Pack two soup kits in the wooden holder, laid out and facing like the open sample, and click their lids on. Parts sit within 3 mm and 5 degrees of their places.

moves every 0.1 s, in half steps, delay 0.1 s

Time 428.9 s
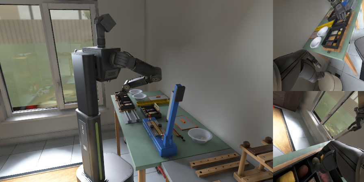C519 R460652629500600500430500572008t512524605i513553605m505537560r492534553l482533548e532577579 L418628725500600500403500526005t512474604i513448606m505464563r491466555l482467550e351551684

Rt500498500i500502500
Rt500497500i500503500
Rt500498500i500503500
Rm500500501r500500501l500500501
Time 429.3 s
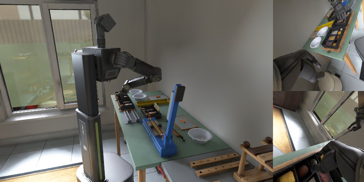C519 R460652629500600500430500572011t513522605i513555605m505537560r492534553l482533548e532577579 L418628725500600500403500526005t512474604i513448606m505464563r491466555l482467550e351551684

Rm500500502r500500502
hold
Rm500500502l500500501
hold
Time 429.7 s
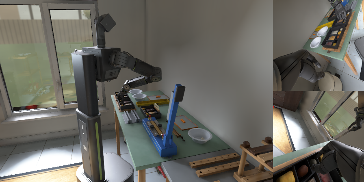C519 R460652629500600500431500572013t513521605i513557605m505536561r492534555l482533549e532577579 L418628725500600500403500526005t512474604i513448606m505464563r491466555l482467550e351551684

hold
R496496499
R496484499
R501466498
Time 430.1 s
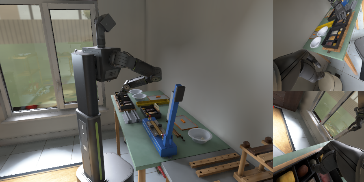C519 R460652629500600500430500572013t513521605i513557605m505536562r492534555l482533550e532577579 L418628725500600500403500526005t512474604i513448606m505464563r491466555l482467550e351551684

R508450496498498499500
R514446496
R518452496
R516468495
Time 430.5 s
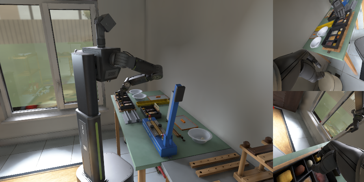C519 R462645629500600500430500572013t513521605i513557605m505536562r492534555l482533550e535571579 L418628725500600500403500526005t512474604i513448606m505464563r491466555l482467550e351551684

R508482496500500500500
hold
R496500499
hold
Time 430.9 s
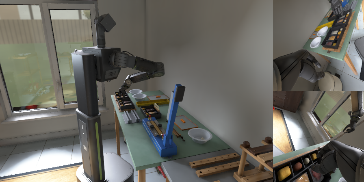C519 R464641628500600500430500572013t513521605i513557605m505536562r492534555l482533550e537567578 L418628725500600500403500526005t512474604i513448606m505464563r491466555l482467550e351551684

hold
hold
hold
hold
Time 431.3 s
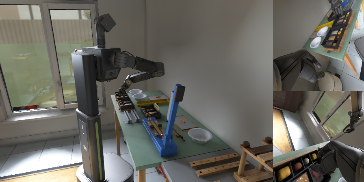C519 R464641628500600500430500572013t513521605i513557605m505536562r492534555l482533550e537567578 L418628725500600500403500526005t512474604i513448606m505464563r491466555l482467550e351551684

hold
hold
hold
hold
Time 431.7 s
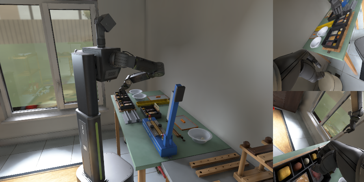C519 R464641628500600500430500572013t513521605i513557605m505536562r492534555l482533550e537567578 L418628725500600500403500526005t512474604i513448606m505464563r491466555l482467550e351551684

hold
R497504491497496501500t500496500i500505500
R496506482495490503500t500490500i500510500
R496508469492482504500t500490500i500510500
R495510458490474505500
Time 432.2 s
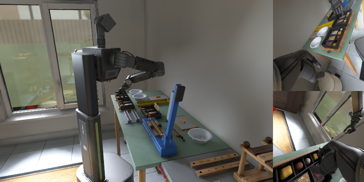C519 R464641627499600499428500570022t513515605i513564606m505536562r492534555l482533550e537566578 L418628725500600500403500526005t512474604i513448606m505464563r491466555l482467550e351551684

R495514446487466508500i500503500
R494516435484462509500
R494516435484464509500
R493514439485466508500
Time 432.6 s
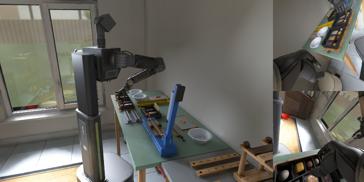C519 R464643618496600492417501555029t513510605i513568606m505536562r492534555l482533550e537559582 L418628725500600500403500526005t512474604i513448606m505464563r491466555l482467550e351551684

R488512441485470508500e463414572
R493514445485470506500e479454539
R497516446485470506500e504496495
R494524448487470506500e515536467
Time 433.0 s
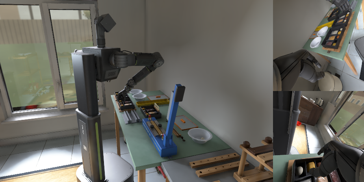C519 R465645610494598483409501540029t513510605i513568606m505536562r492534555l482533550e535550589 L418628725500600500403500526005t512474604i513448606m505464563r491466555l482467550e351551684

R485536449489472507500e527576439
R487546464492482506500e534604417
R492546480e523586430
R494536492e515560448
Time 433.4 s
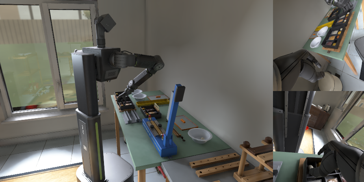C519 R464650603493597477404500527029t513510605i513568606m505536562r492534555l482533550e535556587 L418628725500600500403500526005t512474604i513448606m505464563r491466555l482467550e351551684

R490522499e511540460
Re509530465
R487502500
R487502500e511520468
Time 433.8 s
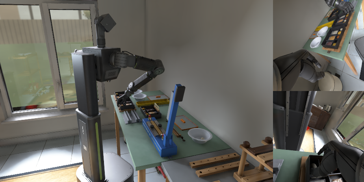C519 R464654603493597476404500527030t513510605i513568606m505536562r492534555l482533550e536563583 L418628725500600500403500526005t512474604i513448606m505464563r491466555l482467550e351551684

Re511518468
R489502501e509522465
R489500501e509520467
Re508516471
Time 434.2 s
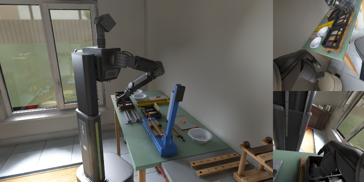C519 R463654603493597476404500527030t513510605i513568606m505536562r492534555l482533550e536566581 L418628725500600500403500526005t512474604i513448606m505464563r491466555l482467550e351551684

hold
hold
R496498499e511506472
R497490497e514508465
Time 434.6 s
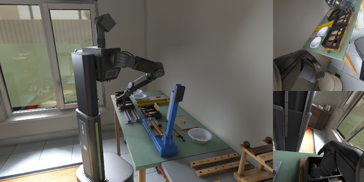C519 R463653603493597476404500527030t513510605i513568606m505536562r492534555l482533550e536568579 L418628725500600500403500526005t512474604i513448606m505464563r491466555l482467550e351551684

R497474497e517506455
R497462503501504498500e520494458
R495452515505512497500e520482466
R496456532508522494500e518474478
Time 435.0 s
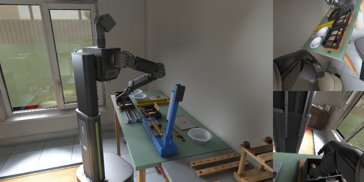C519 R463649604493597477404500528030t513510605i513568606m505536562r492534555l482533550e538568575 L418628725500600500403500526005t512474604i513448606m505464563r491466555l482467550e351551684

R495468547511530491500e514480484
R496480558514536490500e508490488
R496486562516540489500
R496488564518540489500
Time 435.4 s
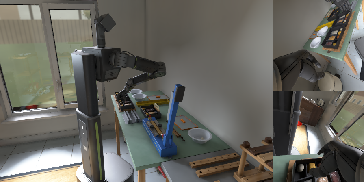C519 R463644612495599484410502543030t513510605i513568606m505536562r492534555l482533550e539566574 L418628725500600500403500526005t512474604i513448606m505464563r491466555l482467550e351551684

R496488564518540489500
R497490560516538491500
R497490554515536492500
R497492546513530494500
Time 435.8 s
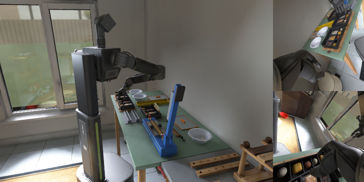C519 R464642622498600494421502562030t513510605i513568606m505536562r492534555l482533550e538571572 L418628725500600500403500526005t512474604i513448606m505464563r491466555l482467550e351551684

R497496533510522495500
R495498522506514496500
hold
hold
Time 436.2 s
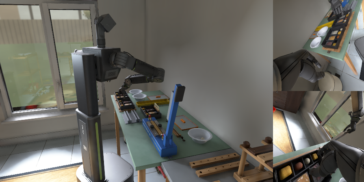C519 R464640628500600499430500571030t513510605i513568606m505536562r492534555l482533550e536576570 L418628725500600500403500526005t512474604i513448606m505464563r491466555l482467550e351551684

hold
R496502499
hold
R497502497
R498506487501496504500
R501508471499492508500
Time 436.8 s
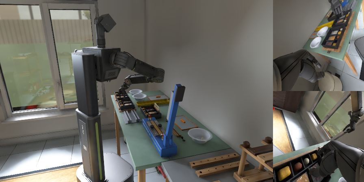C519 R464640628500600499430500572030t513510605i513568606m505536562r492534555l482533550e536577570 L418628725500600500403500526005t512474604i513448606m505464563r491466555l482467550e351551684

R506512449497486514500
R509514429496480520500
R510518406493474527500e538426462
R509518391491470533500e537410477
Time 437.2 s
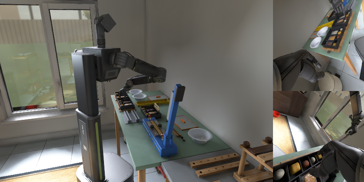C519 R465642620492600498425495566030t513510605i513568606m505536562r492534555l482533550e539575565 L418628725500600500403500526005t512474604i513448606m505464563r491466555l482467550e351551684

R513520392491472533500e531420477
R521520406495478528500e521452454
R519528424497482522500e509498429
R510542444499486516500e496540418
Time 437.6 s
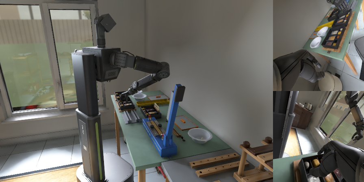C519 R469645604476597492417484554030t513510605i513568606m505536562r492534555l482533550e543565560 L418628725500600500403500526005t512474604i513448606m505464563r491466555l482467550e351551684

R502550463e487562424
R498548480
R496536492
R496524499
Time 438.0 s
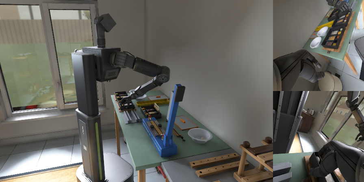C519 R470652598470595490416479550030t513510605i513568606m505536562r492534555l482533550e542570552 L418628725500600500403500526005t512474604i513448606m505464563r491466555l482467550e351551684

hold
R497506501
R500502500
hold
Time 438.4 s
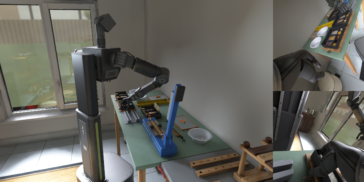C519 R471654598470595490416479550030t513510605i513568606m505536562r492534555l482533550e542573551 L418628725500600500403500526005t512474604i513448606m505464563r491466555l482467550e351551684

R500500500
R499500502
R499502502
hold
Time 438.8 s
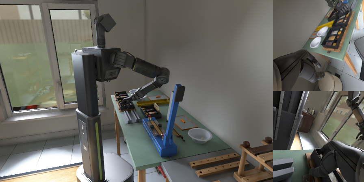C519 R472654598470595490416479550030t513510605i513569606m505536562r492534555l482533550e542573550 L418628725500600500403500526005t512474604i513448606m505464563r491466555l482467550e351551684

R496500501
R494498500i499499500
R494488500
R494474500
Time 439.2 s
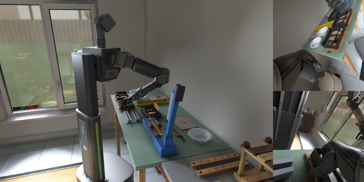C519 R472654598470595490416479550030t513510605i513569606m505536562r492534555l482533550e542573550 L418628725500600500403500526005t512474604i513448606m505464563r491466555l482467550e351551684

R491460509499502497500
R484448524501506492500e513462513
R473452548501512485500e509466537
R465460573504518476500e501478555
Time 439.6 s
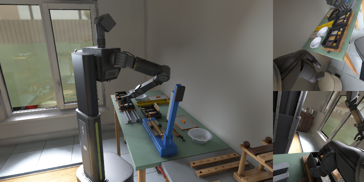C519 R471648600472596491416481551030t513510605i512568606m505536562r492534555l482533550e543569551 L418628725500600500403500526005t512474604i513448606m505464563r491466555l482467550e351551684

R461472590505524472500e491506552
R463478604507528466500
R465482600508530469500
R470484591508528471500
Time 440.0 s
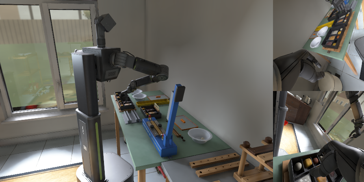C519 R467643614486599495421492561030t513510605i512568606m505536562r492534555l482533550e542569560 L418628725500600500403500526005t512474604i513448606m505464563r491466555l482467550e351551684

R475488576508524477500
R481492557506518483500
R485496537504512489500
hold
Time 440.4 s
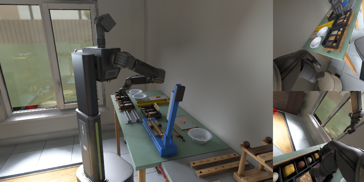C519 R465641627498600500429499570030t513510605i512568606m505536562r492534555l482533550e537577567 L418628725500600500403500526005t512474604i513448606m505464563r491466555l482467550e351551684

hold
hold
hold
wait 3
R496502494500496500500
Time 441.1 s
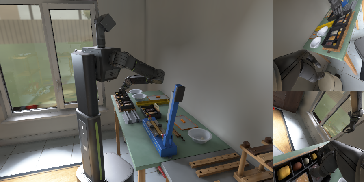C519 R464641628500600500430500571030t513510605i512568606m505536562r492534555l482533550e536579569 L418628725500600500403500526005t512474604i513448606m505464563r491466555l482467550e351551684

R497504489500490500500
R500506481500482500500
R503508473499476497500
R506508464499468497500
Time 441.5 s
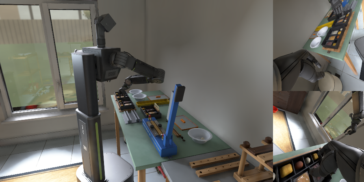C519 R465641627500600501426499567030t513510605i512568606m505536562r492534555l482533550e536577569 L418628725500600500403500526005t512474604i513448606m505464563r491466555l482467550e351551684

R508510458498462499500
R508512452498456499500
R508512450497454501500e522424518
R508512446498452499500
